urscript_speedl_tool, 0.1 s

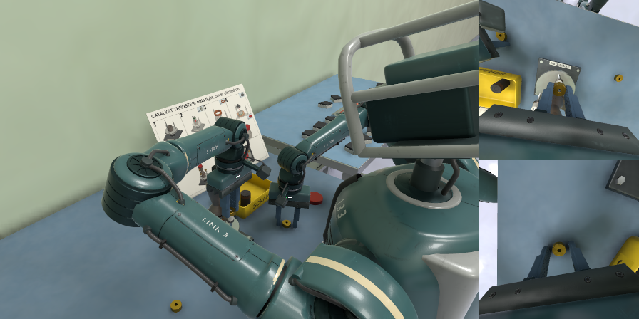R 137 660 772, 0 100 0, -99 0 17, 37. L -23 530 670, -1 100 0, -63 0 -78, 22. Base. Camera 672, 0 50 86, 100 0 0

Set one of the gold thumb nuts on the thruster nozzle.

speedl(in_tool([0.000, 0.000, 0.000, 0.00, 0.00, 0.00]), a=5) # right
rq_move(218) # right
speedl(in_tool([0.000, 0.000, 0.000, 0.00, 0.00, 0.00]), a=5) # left
rq_move(169) # left
set_base([0.000, 0.000, 0.00])
